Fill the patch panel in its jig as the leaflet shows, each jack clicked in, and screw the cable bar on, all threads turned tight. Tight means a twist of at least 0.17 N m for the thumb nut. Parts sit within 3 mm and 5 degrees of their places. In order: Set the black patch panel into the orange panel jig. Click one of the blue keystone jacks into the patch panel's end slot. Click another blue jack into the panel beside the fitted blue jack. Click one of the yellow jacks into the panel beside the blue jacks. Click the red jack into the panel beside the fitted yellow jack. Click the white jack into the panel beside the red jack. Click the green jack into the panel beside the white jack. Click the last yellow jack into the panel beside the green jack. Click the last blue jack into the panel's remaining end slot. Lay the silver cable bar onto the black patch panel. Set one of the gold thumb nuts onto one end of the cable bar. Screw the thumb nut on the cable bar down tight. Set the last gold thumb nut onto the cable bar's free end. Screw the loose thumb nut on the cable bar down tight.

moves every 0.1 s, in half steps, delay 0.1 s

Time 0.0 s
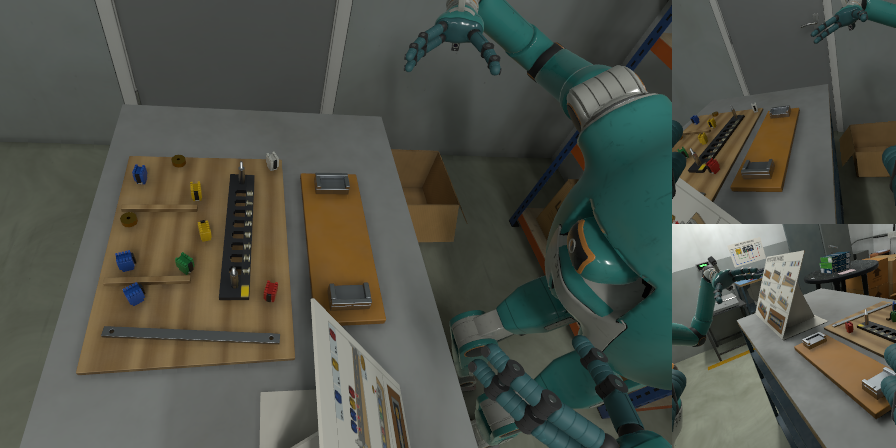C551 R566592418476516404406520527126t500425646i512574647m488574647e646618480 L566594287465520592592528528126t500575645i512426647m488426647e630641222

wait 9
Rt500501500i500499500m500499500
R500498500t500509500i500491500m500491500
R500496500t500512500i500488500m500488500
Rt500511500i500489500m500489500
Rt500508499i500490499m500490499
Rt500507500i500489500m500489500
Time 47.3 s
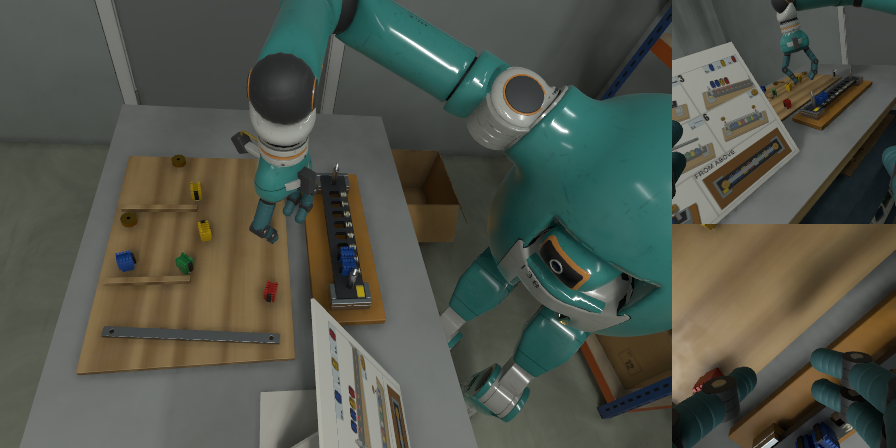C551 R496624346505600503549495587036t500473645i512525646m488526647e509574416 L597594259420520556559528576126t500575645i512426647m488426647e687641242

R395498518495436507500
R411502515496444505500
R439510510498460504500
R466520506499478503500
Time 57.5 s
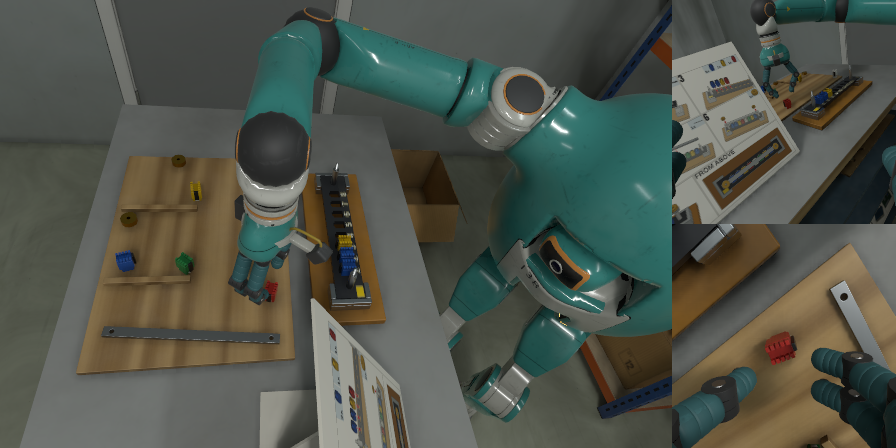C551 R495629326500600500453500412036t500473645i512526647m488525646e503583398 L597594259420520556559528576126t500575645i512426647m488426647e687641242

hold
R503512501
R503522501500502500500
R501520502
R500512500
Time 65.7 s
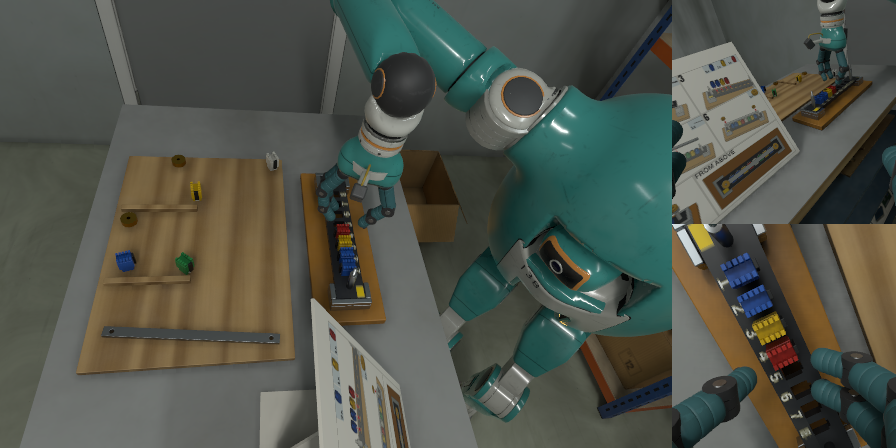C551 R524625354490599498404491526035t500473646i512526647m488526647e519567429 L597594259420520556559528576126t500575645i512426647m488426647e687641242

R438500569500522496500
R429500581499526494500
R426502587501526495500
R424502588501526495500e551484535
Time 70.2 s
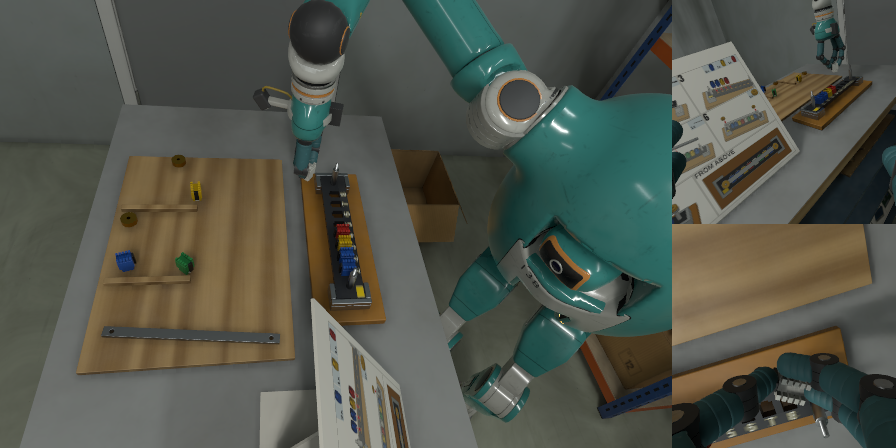C551 R507623374502600505520495598008t500487644i512504641m488521647e534558441 L597594259420520556559528576126t500575645i512426647m488426647e687641242

R549500446502592496500
R546500448501588495500
R540500453501576495500
R531504466500558496500
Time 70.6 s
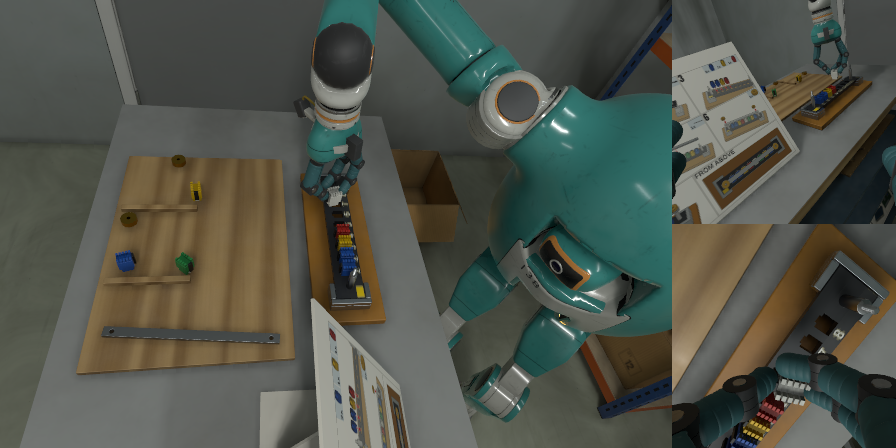C551 R517623362508600503575492565008t500487644i512503641m488520647e525562435 L597594259420520556559528576126t500575645i512426647m488426647e687641242

R518514480501536497500
R508524493499516498500
R501526497
R500520500
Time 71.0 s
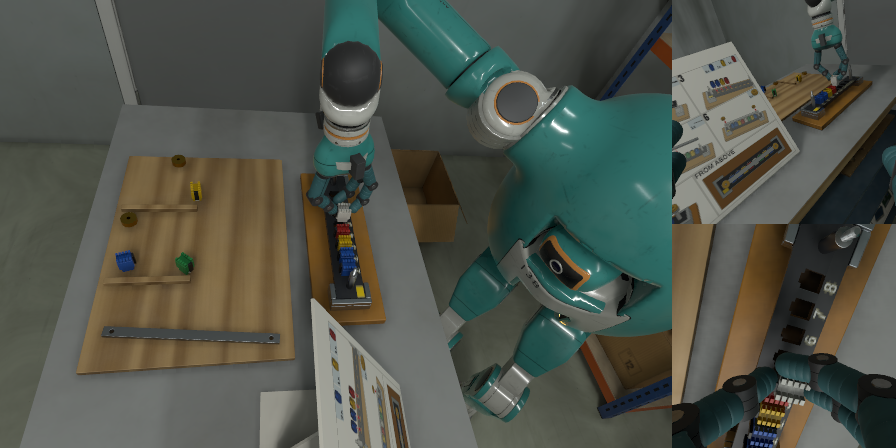C551 R521627359510599501588490547008t500487644i512503641m488520647e522564432 L597594259420520556559528576126t500575645i512426647m488426647e687641242

R500512500
hold
hold
hold
R500502500500498500500
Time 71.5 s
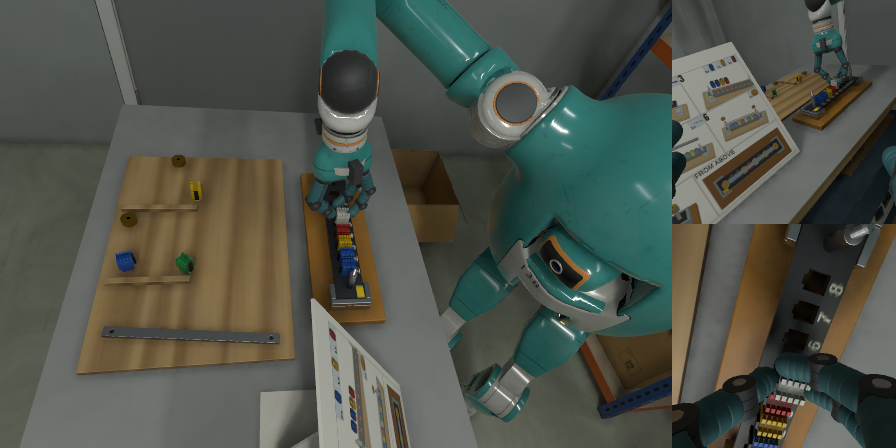C551 R521629359510599501588490547008t500487644i512503641m488520647e522565432 L597594259420520556559528576126t500575645i512426647m488426647e687641242

R498504501
R498506501
R500506500
R501506502
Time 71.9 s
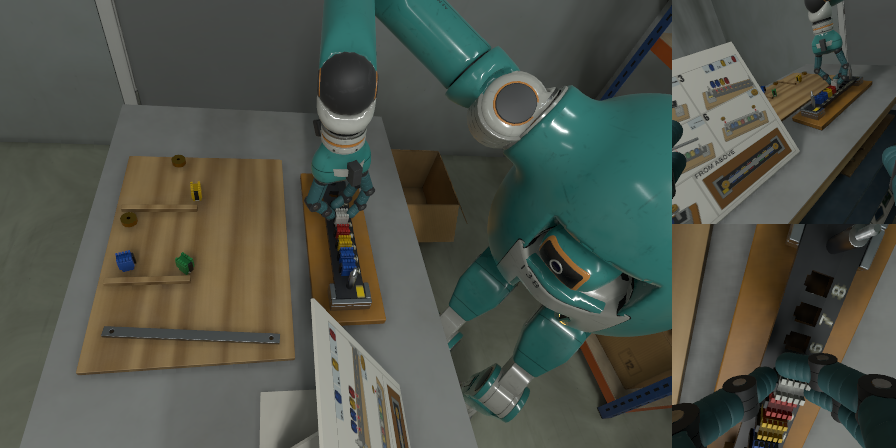C551 R520630359510599501587490548008t500487644i512503641m488520647e522565432 L597594259420520556559528576126t500575645i512426647m488426647e687641242

R501506502
R500508500
R500512500
R500516500t500511495m500477491
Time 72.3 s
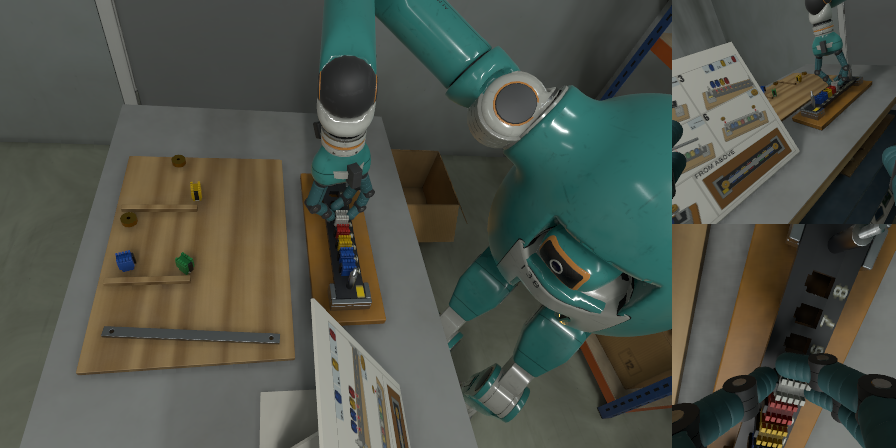C551 R520631359510599501587490548008t500487644i512503641m488520647e522565432 L597594259420520556559528576126t500575645i512426647m488426647e687641242

R500518500
R500522500
R500526500
R498526501
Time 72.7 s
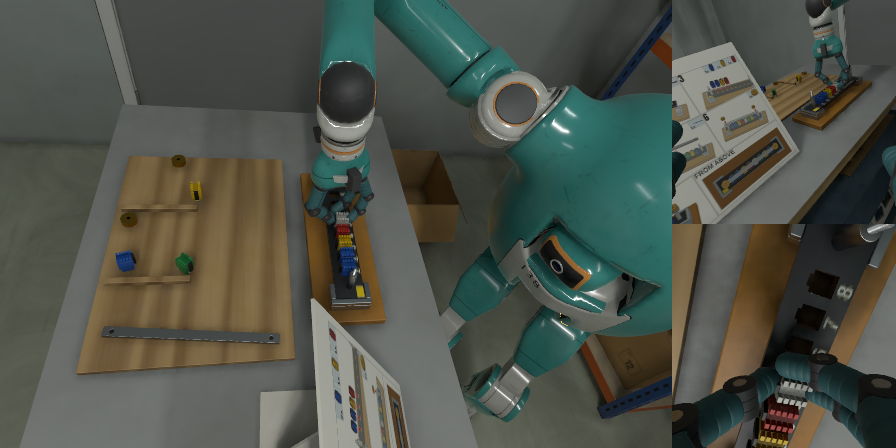C551 R521633359510599501587491548007t500488643i512503641m488521647e521565432 L597594259420520556559528576126t500575645i512426647m488426647e687641242

R498526501t500514494m500481494
hold
R499520503
hold
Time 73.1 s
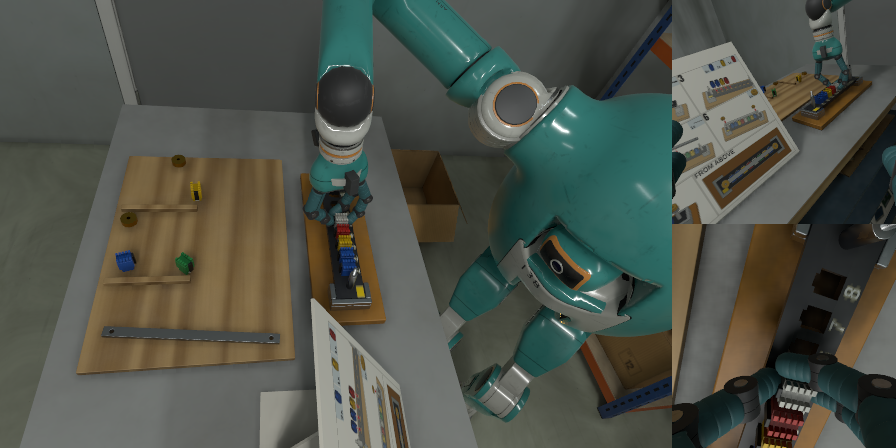C551 R520634358510599501587491548006t500490642i512503641m488522646e521565432 L597594259420520556559528576126t500575645i512426647m488426647e687641242

hold
R501510502
R500504500
R500500500
R501498502
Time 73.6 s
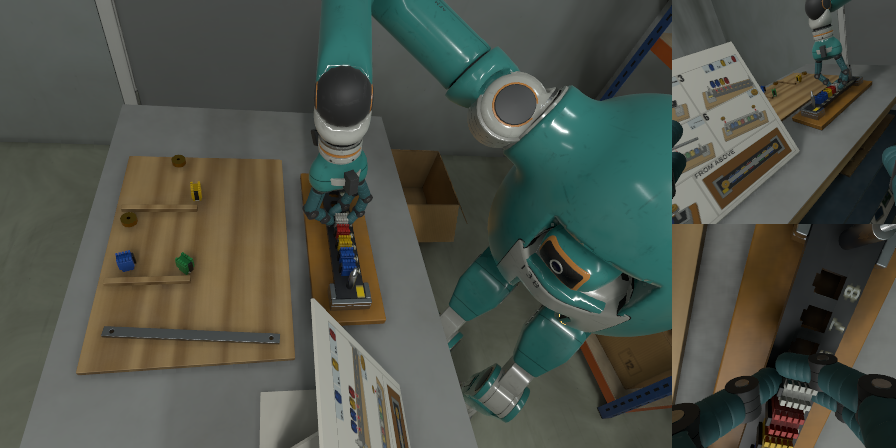C551 R520634358511599501587490548006t500490642i512503641m488523647e521565431 L597594259420520556559528576126t500575645i512426647m488426647e687641242

hold
Rt500509496m500484495
R500502500t500503499m500495499
Rt500499500i500501500m500501500
Rt500498500i500502500m500502500
Rt500497500i500504501m500503500
Rt500496500i500505501m500504500
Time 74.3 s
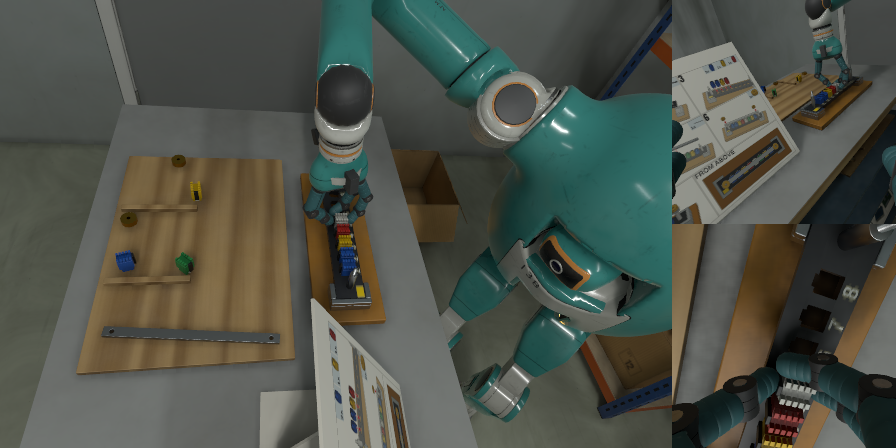C551 R520633358510599501588490547009t500488643i512504641m488524648e521565431 L597594259420520556559528576126t500575645i512426647m488426647e687641242

Rt500491501i500512503m500504499
Ri500513503m500501499
Rt500493502i500512504m500497500
Ri500508503m500495500
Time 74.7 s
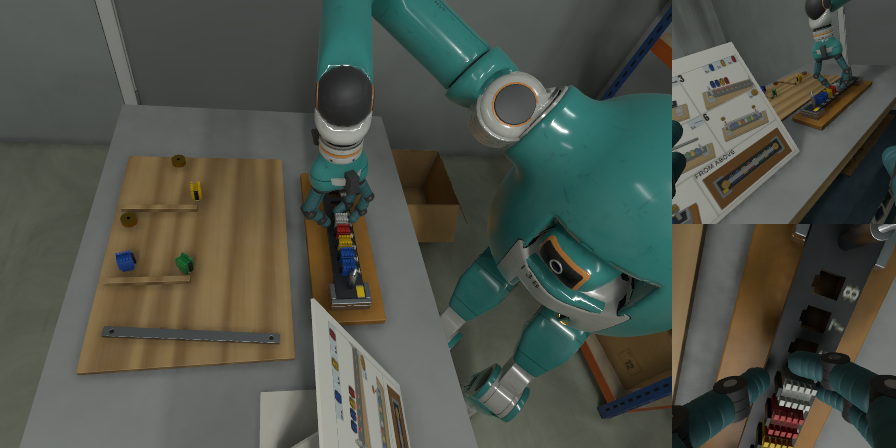C551 R520634358510599501587490548023t500480644i512513644m488528647e521565431 L597594259420520556559528576126t500575645i512426647m488426647e687641242

R500498500t500494501i500509502m500499500
R500488500
R500476500
R500464500
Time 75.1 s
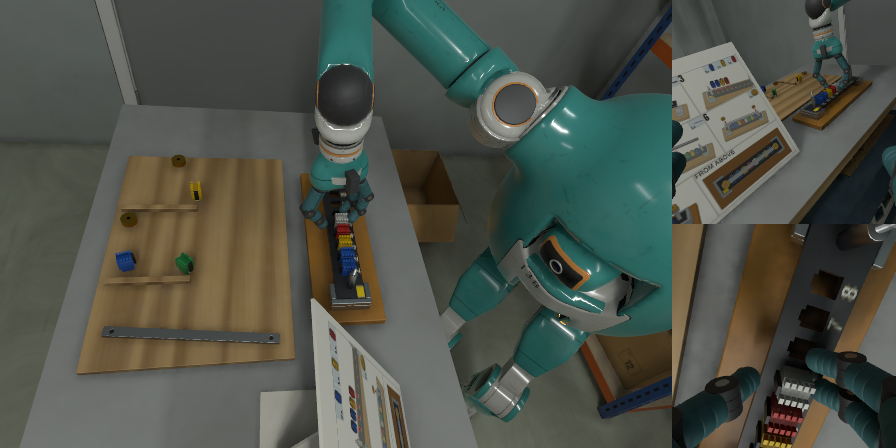C551 R520633358510599501587490548031t500475645i512522647m488525647e521565431 L597594259420520556559528576126t500575645i512426647m488426647e687641242

R497458499
R484470493500510500500
R469488486500522500500
R444498475499538503500
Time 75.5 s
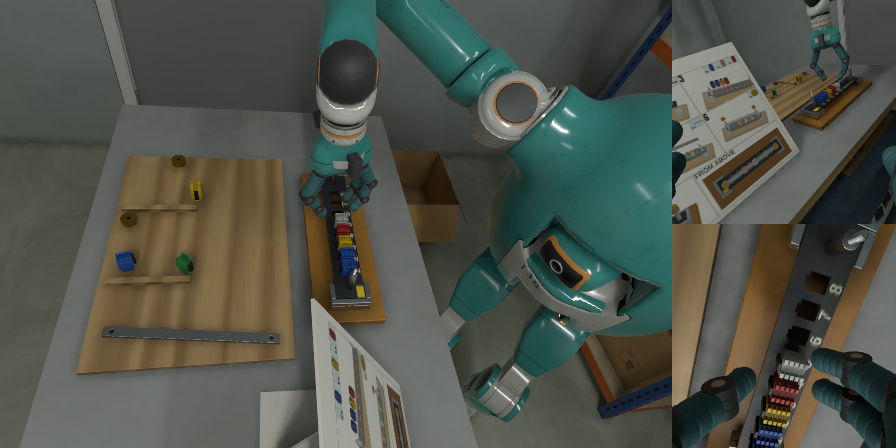C551 R519625358510599501589491545036t500473645i512526647m488526647e521565432 L597594259420520556559528576126t500575645i512426647m488426647e687641242

R423500464500554504500
R407500457501566506500
R399500455501572506500e459544450
R397500454504574507500e461540442
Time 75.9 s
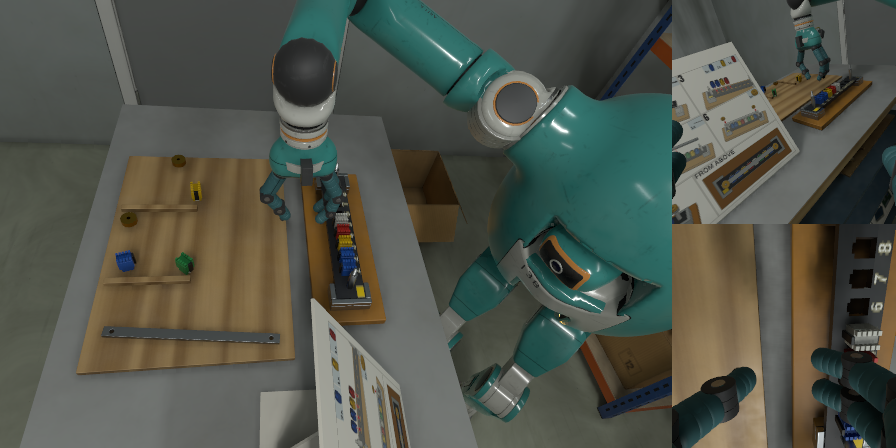C551 R503625351508600498599493509036t500473645i512526647m488526647e514572425 L597594259420520556559528576126t500575645i512426647m488426647e687641242

R396500452504574507500e463538433
R397500451504574507500e466538427
R398500453504572507500e470530420
R409500459504566507500
